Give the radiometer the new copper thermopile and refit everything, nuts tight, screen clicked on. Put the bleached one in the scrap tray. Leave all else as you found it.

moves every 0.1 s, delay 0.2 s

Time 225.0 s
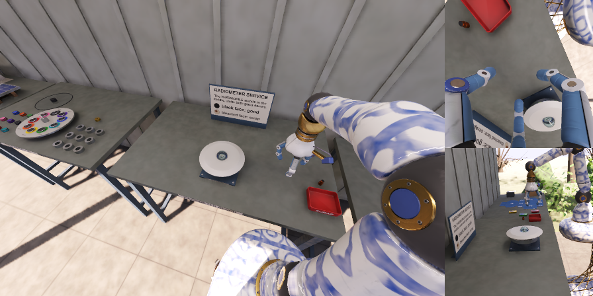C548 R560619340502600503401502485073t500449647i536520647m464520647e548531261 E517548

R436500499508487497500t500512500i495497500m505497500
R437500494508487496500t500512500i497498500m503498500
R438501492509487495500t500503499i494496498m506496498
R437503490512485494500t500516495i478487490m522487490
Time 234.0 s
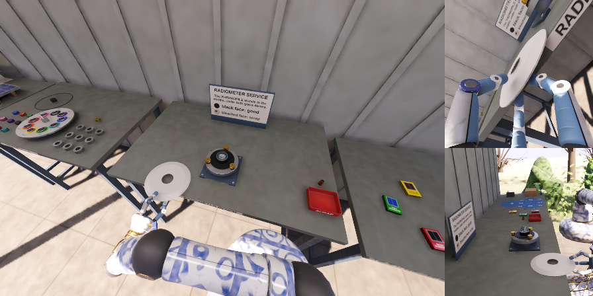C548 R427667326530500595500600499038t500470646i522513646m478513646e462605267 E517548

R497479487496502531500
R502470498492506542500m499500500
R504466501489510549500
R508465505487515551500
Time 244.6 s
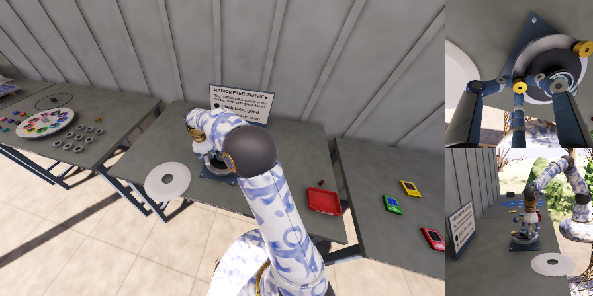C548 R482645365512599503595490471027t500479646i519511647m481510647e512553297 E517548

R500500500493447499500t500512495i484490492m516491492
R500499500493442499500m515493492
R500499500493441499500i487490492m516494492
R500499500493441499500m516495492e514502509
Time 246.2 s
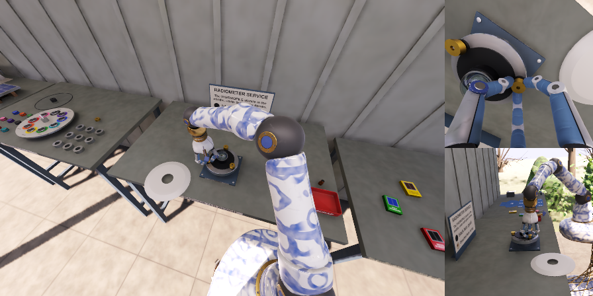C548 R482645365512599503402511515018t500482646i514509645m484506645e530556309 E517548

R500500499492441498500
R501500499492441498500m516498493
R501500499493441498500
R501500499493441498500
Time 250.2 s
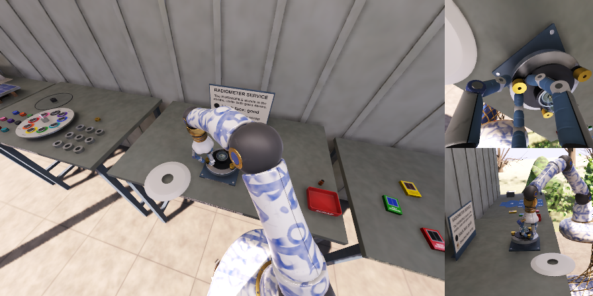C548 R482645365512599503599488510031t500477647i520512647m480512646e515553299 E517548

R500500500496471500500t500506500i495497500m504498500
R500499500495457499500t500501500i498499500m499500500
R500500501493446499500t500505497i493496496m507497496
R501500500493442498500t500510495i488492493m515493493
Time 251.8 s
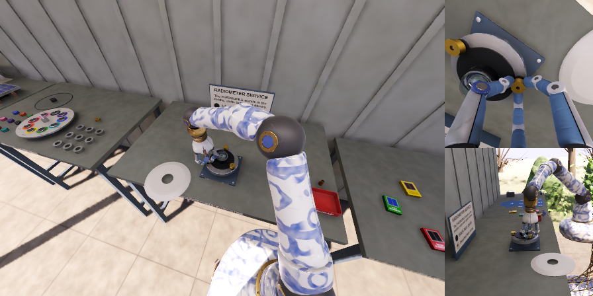C548 R482645365512599503402511515018t500482647i514509645m485507646e531557309 E517548

R501499499492441499500e512509510
R501499500492440498500
R501499500493440498500
R500499499493440498500i487489492m514492493
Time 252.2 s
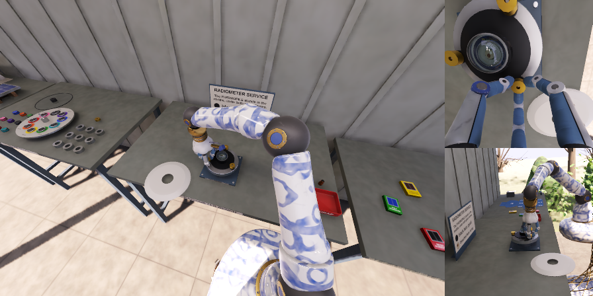C548 R483645365511599503427510433018t500482647i515509646m485508645e535560313 E517548

R501499499493445498500
R501499500496466499500
hold
hold
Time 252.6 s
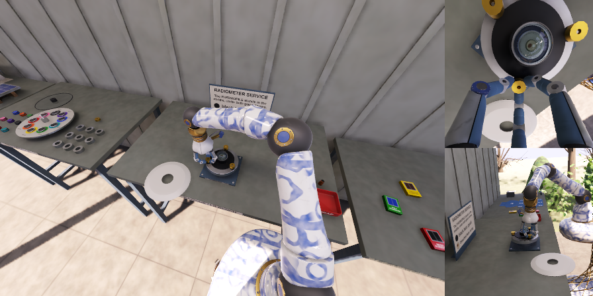C548 R482644365512599503505502400018t500483647i516509646m486508645e539563316 E517548

R501500500500500499500
Ri485489491m513491494
hold
R501499500500501500500t500511495i489492494m509493496
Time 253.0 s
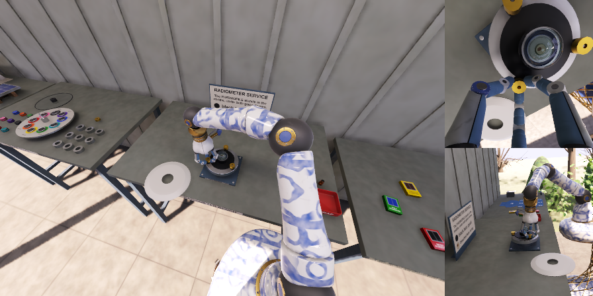C548 R483645365511599503516501401018t500483646i516509647m486509645e540564317 E517548

R501499500500503500500t500504498i496497498m504498498
R500499500501506500500t500499500i501500500m500501500
R500498500502516500500t500499500i501501500m500501500
R501497500504529500500t500498500i502501500m499501500e496496497
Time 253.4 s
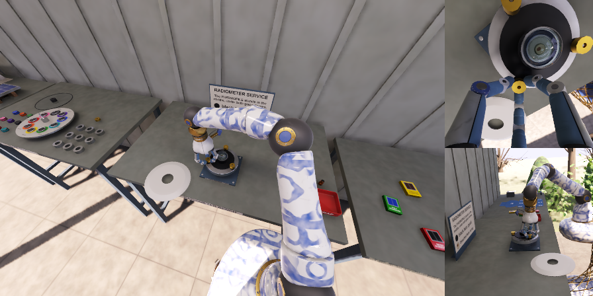C548 R483644365511599503515501401019t500483647i516509647m485509646e540564317 E517548

R501497500506543500500t500498500m498500500
R500497500507553501500t500497499i503502499m497501499
R499497500507559502500i503502500m497500499
R500498500507560502500t500498500m498500500
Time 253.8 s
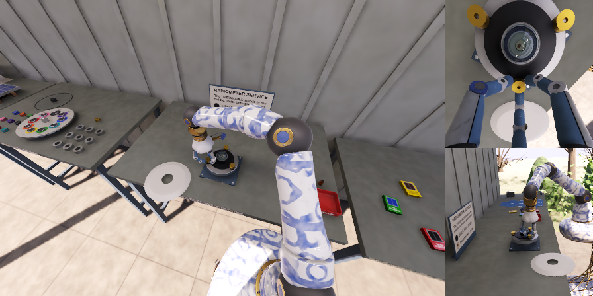C548 R483644365512599503474506404024t500480647i518510647m483511646e538562315 E517548

R500498500507560501500i501501500m499500501
R500499500507559501500t500499500m499500501
R500500500508559501500t500499500m499501501
R500499500508559501500e492495493
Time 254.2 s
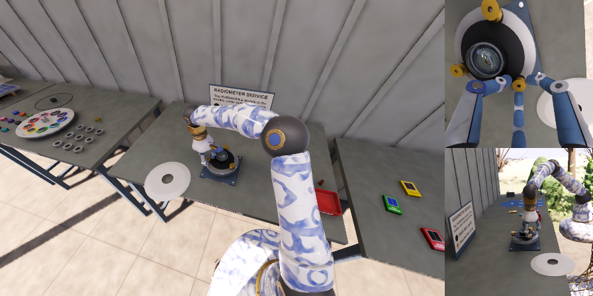C548 R483643365512599502405512470030t500477647i520512647m481511646e533558311 E517548

R500499499508559502500
R500500500508558502500
R500500500507559502500
R500500500507560501500
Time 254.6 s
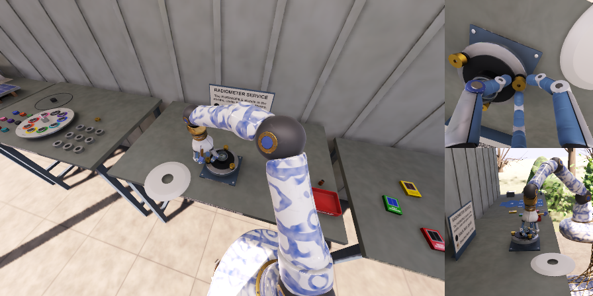C548 R482643365512599503412509546031t500477646i520512646m480512647e529555308 E517548

R500499500507559501500
R500499500508560501500
R501500500508559501500
R500500500508559502500
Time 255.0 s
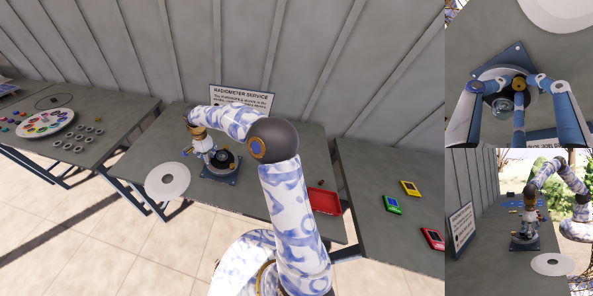C548 R482643365512599503491498600031t500477646i520512646m480512647e524554304 E517548

R500501500508558502500
R500502500507558501500
R500502500507559501500
R500502500508559501500
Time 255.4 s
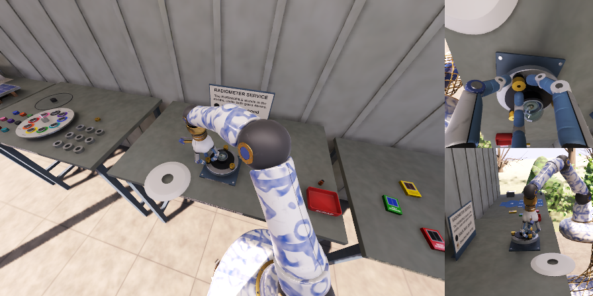C548 R482643365512599503572490569031t500477646i520512646m480512647e519552301 E517548

R500502500508558502500e492499495
R500503500507555502500
R501502500504535501500
R500500499502513500500
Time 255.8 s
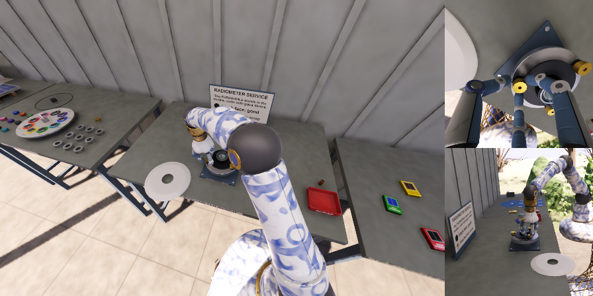C548 R482644365512599503599488498031t500477646i520512646m480512647e515553299 E517548

hold
hold
R500500500499497500500t500502500i498499500m502498500
R500500500499493499500t500508500i493496500m507496500
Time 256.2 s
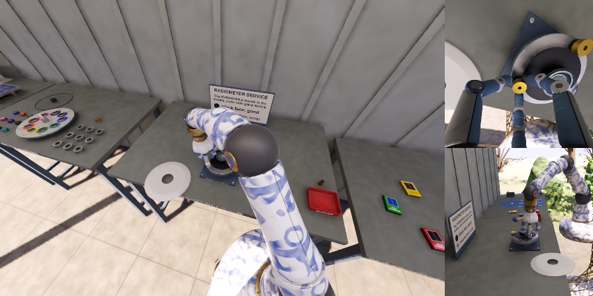C548 R482645365511599503594490467031t500477646i520512646m480512647e513553298 E517548

R500500500498484499500t500501499i498499499m502499499
R500500500496472499500t500506498i493496497m508496497
R501499500495457499500t500503500i500499500m501500500
R500499500493446499500t500503501i501500501m499500501
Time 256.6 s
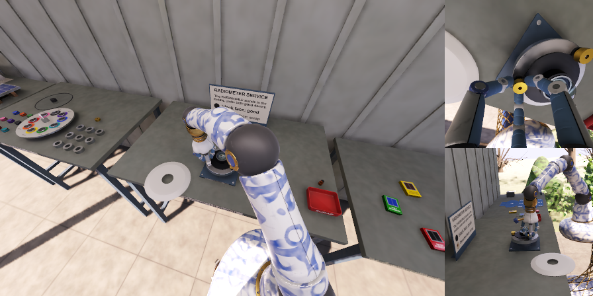C548 R482645365512599503598488484023t500480646i517510646m483510647e513553298 E517548

R501499500492442499500t500499500i498498499m503499499
R501500501492441499500t500504497i490494495m511495494
R501500500493440499500t500509494i484491491m517492490
R500500500493440499500t500511494
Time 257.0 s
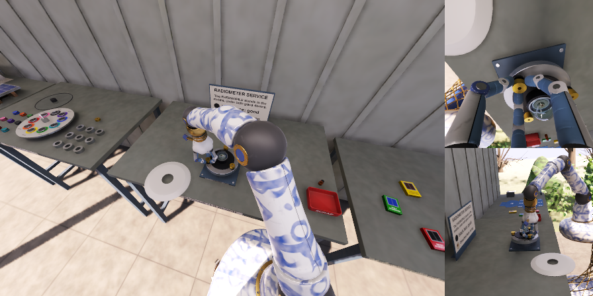C548 R482645365512599503580489560022t500481647i517510646m483509647e517553300 E517548

R500499500492441498500m516493492
R500499500492441498500i488493493e513504510
R500499500492442499500i488493494
R501499500492442499500
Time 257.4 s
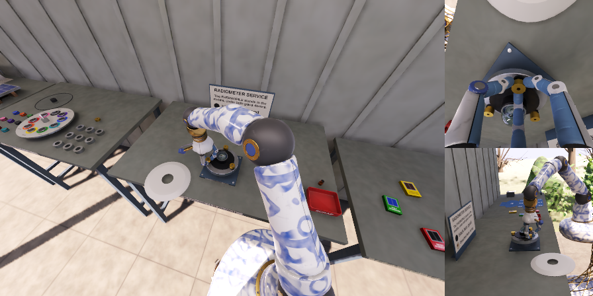C548 R482645365512599503502497600019t500482645i514508645m484508646e522554303 E517548

R501499500492440498500
R501499500492441498500
R500499500492441499500
R500499500492441499500
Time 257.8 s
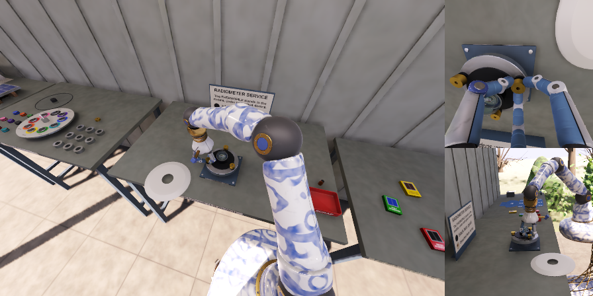C548 R483645365512599503424507565019t500482645i514508645m484507645e527555307 E517548

R500499500493440498500
R500500500493440498500
R500500500492441498500e512509509
R500499500492440498500
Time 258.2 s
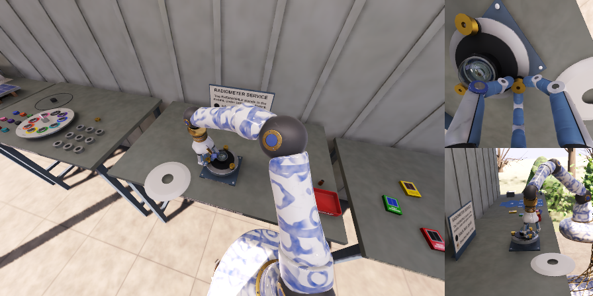C548 R482645365512599503402512482019t500482645i515508645m485507645e532557310 E517548

R500500500492441498500t500511495i486494493m513494493
R500500499493441498500
R501498500493440498500
R501497500493444498500e510510508
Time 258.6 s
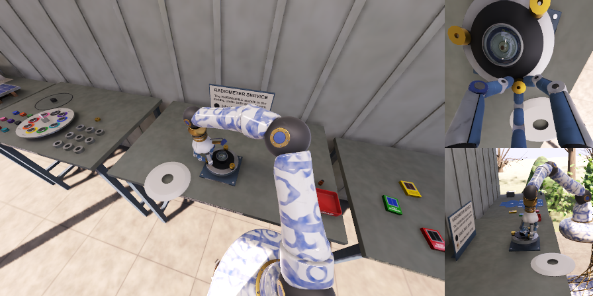C548 R482645365512599503453508412019t500482645i516508646m486508645e536561314 E517548

R500498500495466499500
R500499500498488500500
R500499499t500508496i488496494m511493495
Rt500506497i490497495m509495496
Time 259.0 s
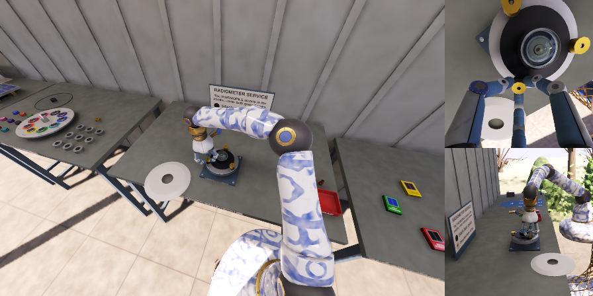C548 R483644365512599503516501401019t500483645i515508646m485508645e540564317 E517548

R500500500500501500500t500504498i493498497m507496497
R500501500500503500500t500501499i498499499m503499498
R500502500501506500500t500499500i501499500m501500499
R500500500502516500500t500499500i502500500m500501499
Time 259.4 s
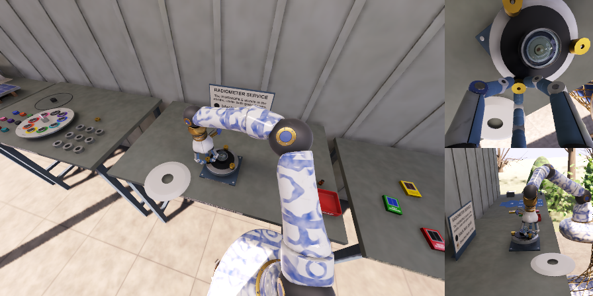C548 R483644365512599503515501401020t500482645i515509645m484508646e540564317 E517548

R500498500504528501500t500498500m499501500
R500497500506542501500i501501500
R501497499507553501500
R500497500507558501500
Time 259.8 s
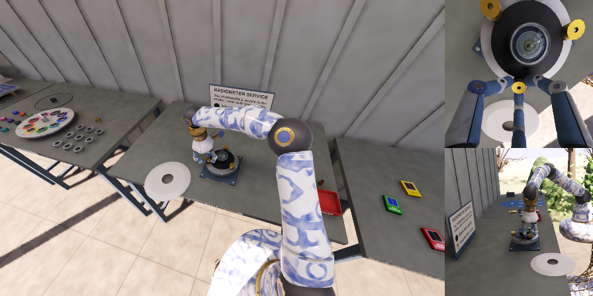C548 R483644365512599503492504400023t500481645i517509646m483510645e539563316 E517548

R500498500507559502500
R500499500508560502500e492493493
R500499500508560501500i501501500
R500501500507560501500m499500500
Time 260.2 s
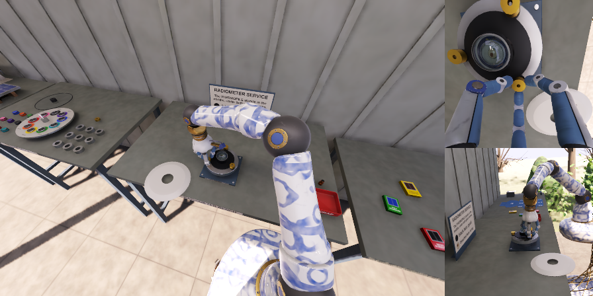C548 R483643365512599503415512449024t500480645i518510646m483510645e535559312 E517548

R500502500507559502500t500499500m499501500
R500502500508559502500t500498501i502501501m498501501
R500502500508559501500
R500502500507560501500m498501501
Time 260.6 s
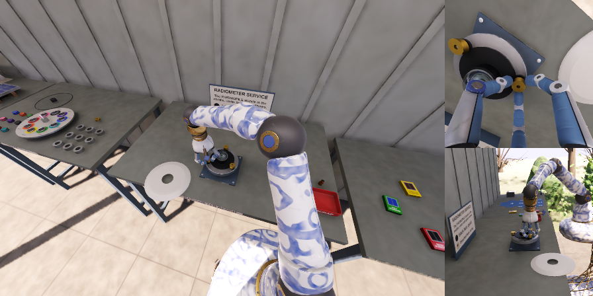C548 R483644365512599503407510536026t500479645i518510646m482510645e530556309 E517548

R500502500507555502500t500499501
R501501500505535501500
hold
hold
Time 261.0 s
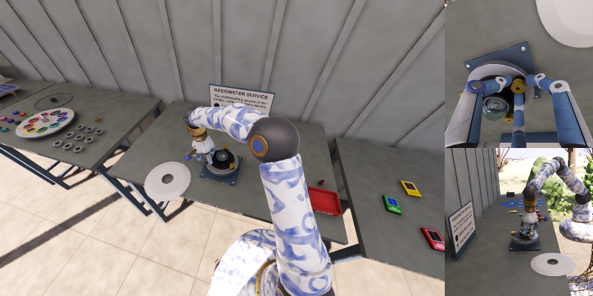C548 R482644365512599503463502593029t500477646i520511647m480511646e525554306 E517548

R500500500500500500500
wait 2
R500500500500498500500t500503500i497499500m502499500
R500500499499494500500t500505500i495498500m507496500
R500499499498484500500t500505500m508495500
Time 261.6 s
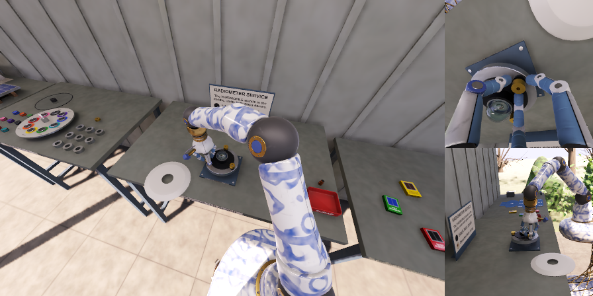C548 R483645365512599503468501595030t500477647i520511647m480511646e525554305 E517548

R500499500496471499500t500505500i495497500m504498500
R500500500494457499500t500501500i498498500m500500499e510504508
R500500500493447499500t500506497i493496496m507496496
R500500500493442499500t500510495i488492493m515493493
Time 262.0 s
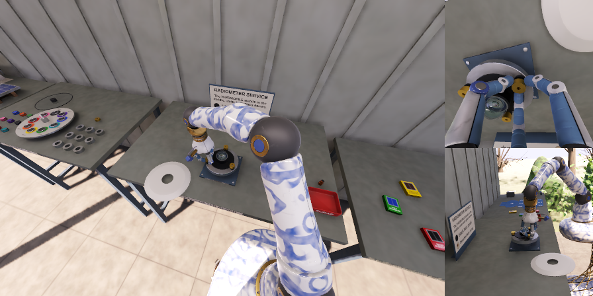C548 R482644365512599503452503588022t500481647i516510647m484509647e526554306 E517548

R500500499493440498500t500514493i484489490m520491490
R501499500492441498500t500512495i490488493m516494493
R500499500492440498500t500513493i491484492m519497491
R500499499492441499500i491481492m519500492e513508509
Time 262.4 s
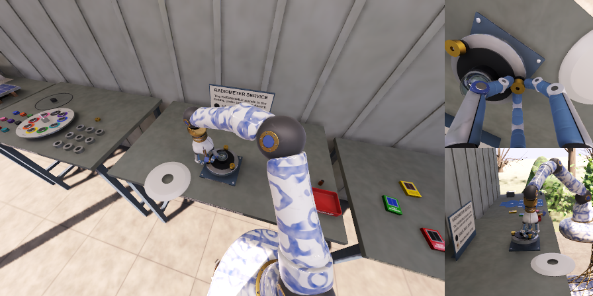C548 R482645365512599503404510526019t500482647i512512646m483506646e531557309 E517548

R500499498492440499500t500512494i492479491m520504492
R500499499492440499500i495477492m521508493
R500498497493440498500i496474492m519512494
R502496498493440498500
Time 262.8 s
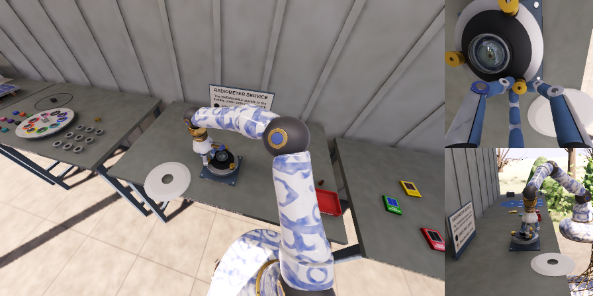C548 R482645365512599503427510433017t500484645i507517645m485497644e535560313 E517548

R504495498493444498500t499514493m515510495
R506495500495465499500t499515493i502477494m511505496
Rt499513493m508500497
Rt499513494i502480495m503492497
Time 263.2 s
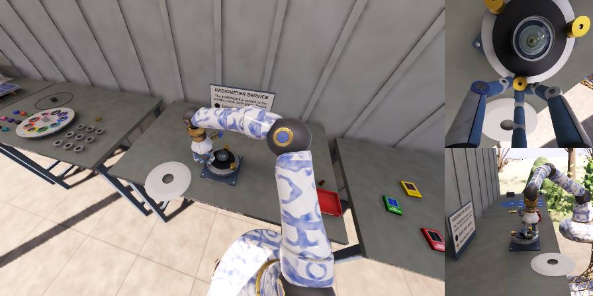C548 R482644364511599503505503400012t500483646i504514644m493507643e539563316 E517548

hold
hold
R504499502
R503498502t499514493i503480496m504493497
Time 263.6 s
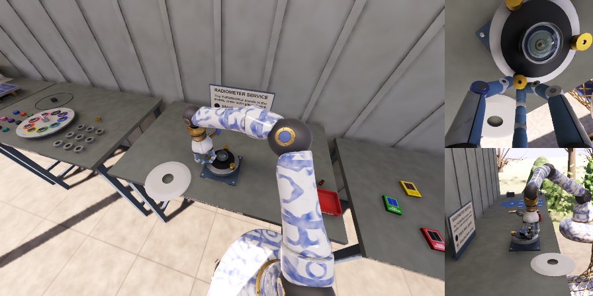C548 R482644364511599502516500401011t500482646i505513643m495507642e540564317 E517548

R504495502
R504493502e503500500
R503491502
R502487502501503500500t499515492i496484494m503498498
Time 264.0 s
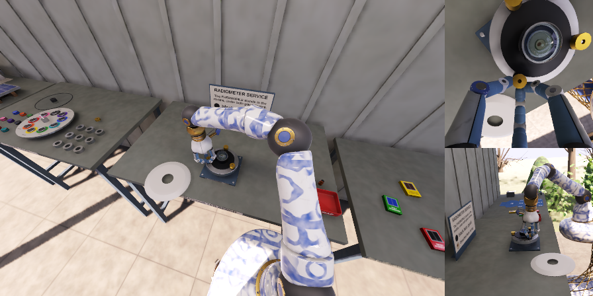C548 R481643364511599502516500401010t500482647i506512644m496505642e540563316 E517548

R508478505502517501500t499510495i495491495m498502501
R519473511503533502500t500502500i493504499m497501502
R532477520504545503500t500502500i491505498m499499501
R533487520504540502500t500497504i500508504m491503506
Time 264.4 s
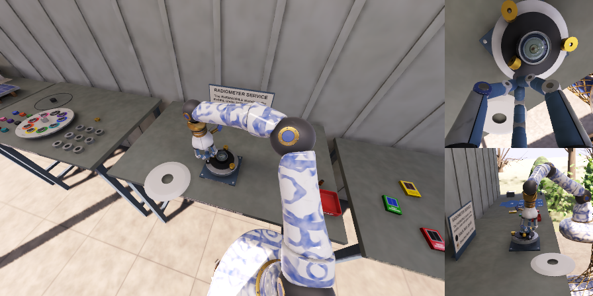C548 R484637366511599503506502400000t500490643i511497642m499502640e541562315 E517548

R519496511502521501500t500497501i499504501m496501503
Rt500496502i504505503m493503504
Rt500498501i502502502
Rm497502502
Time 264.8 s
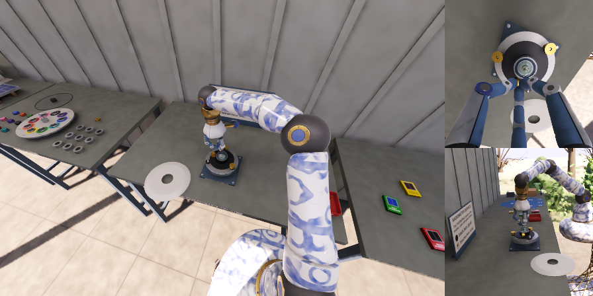C548 R495630372509600502456506411005t500488645i509505645m492505644e544558312 E517548

R500500500500500500500t500498501i503502501m496502501
R497500500500502501500t500493500i507504500m493504500
R493501501500505502500t500490500i510505500m490506500
R488503502500509504500t500491500
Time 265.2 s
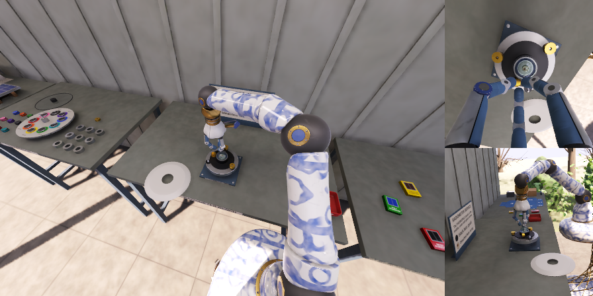C548 R495630372509600502455506411011t500486646i512507647m488507646e544558312 E517548

R484504503499512505500
R485508503499511505500m498501500
R489514502500509504500
R494514501
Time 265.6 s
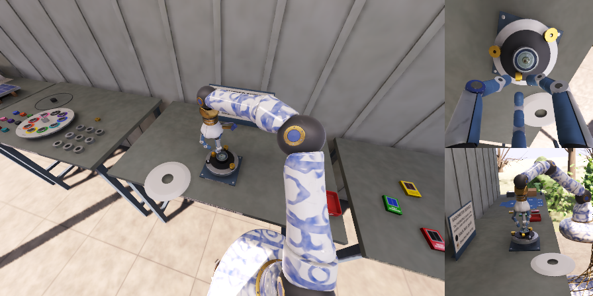C548 R490631373504600500444503417032t500476647i521512647m479512646e542560314 E517548

R498511501500502501500
R500507500
hold
hold
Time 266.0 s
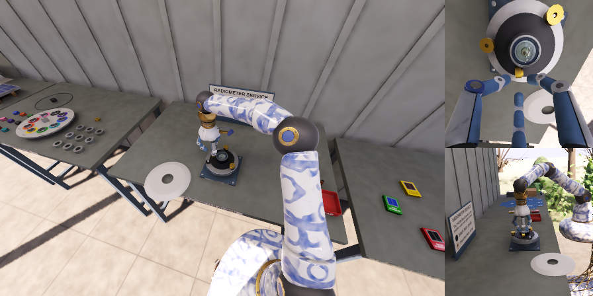C548 R486636374500600500438500422033t500475647i521512647m479512646e542562315 E517548

R500502499500495497500
R500506499500492495500
R500511499500494496500
R500513499
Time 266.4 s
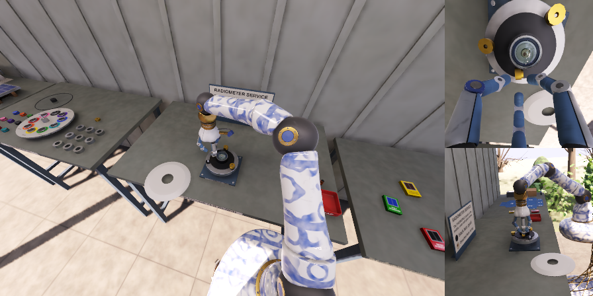C548 R486638374502600500439501420033t500475647i521512647m479512646e541562316 E517548

R500512499
R500508500
R500504500
hold
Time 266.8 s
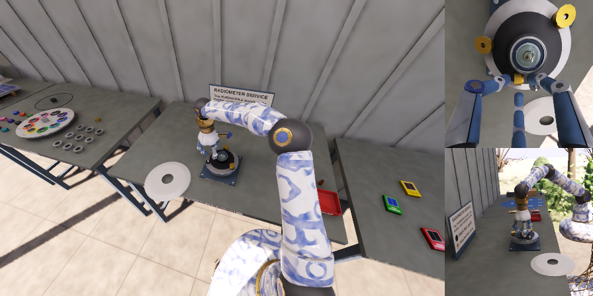C548 R486643373505600500444503417033t500475647i521512647m479512646e540564317 E517548

hold
R501499500
hold
hold
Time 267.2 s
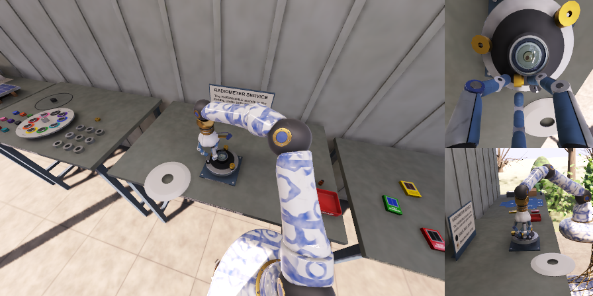C548 R486644373505600500444503417033t500475647i521512647m479512646e540565317 E517548

Rt500505500i495498500m504498500
hold
Rt500505500i495498500m504498500
Rt500505500i495497500m504498500
Rt500505500i495497500m504498500
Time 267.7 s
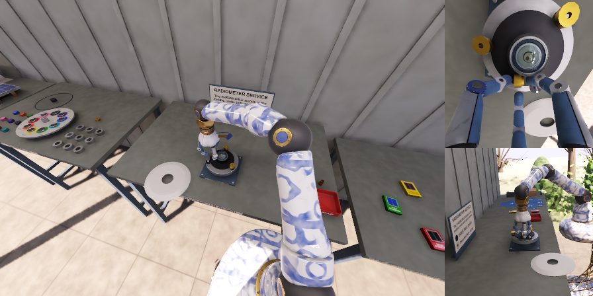C548 R487644373505600500444503417027t500479647i519511647m481511646e540564317 E517548

Rt500505500i495497500m504497500
Rt500503500i499499500m504497500
Rt500500499m504497500
Rt500499499m504498500
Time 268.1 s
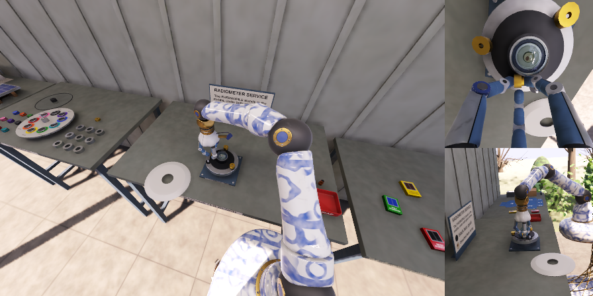C548 R487644373505600500444503417019t500483647i515509647m485509647e540564317 E517548

Rm504498500
Rm504498500
Rm504497500
Rm505497500
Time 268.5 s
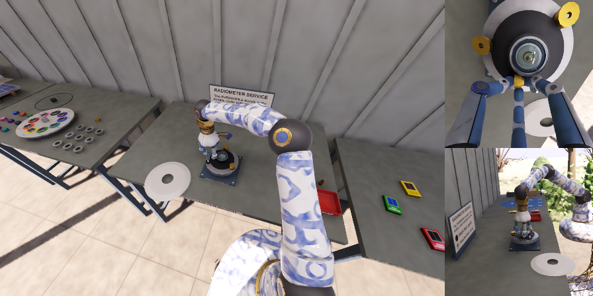C548 R487644373505600500444503417015t500483647i514509647m490506647e540564317 E517548

Rm505497500
Rt500503498i494497497m504498497
Rt500507497i490494495m507496495
Rt500508497i488493494m507496494
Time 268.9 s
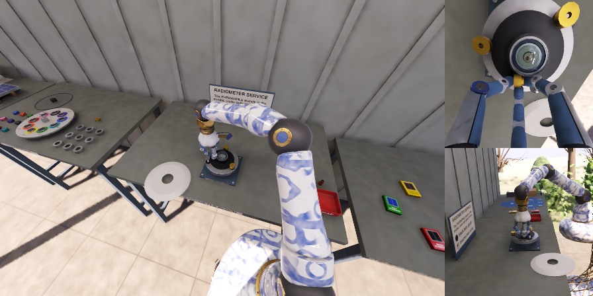C548 R487644373505600500444503417012t500482647i515508647m493504647e540564317 E517548

hold
Ri491493495
R500498500
R499496500
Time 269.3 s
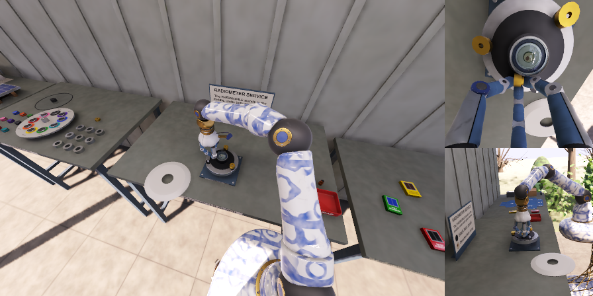C548 R487644373505600500444503417009t500484646i512508646m495502646e540564317 E517548

R499492500
R499490500
R499488500
R498488500
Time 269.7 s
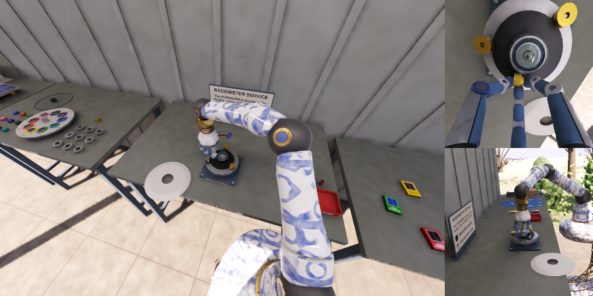C548 R486643373505600500444503417009t500483646i512508646m495502645e540564317 E517548

R499492499i492492495m506498497
hold
R500499500
hold
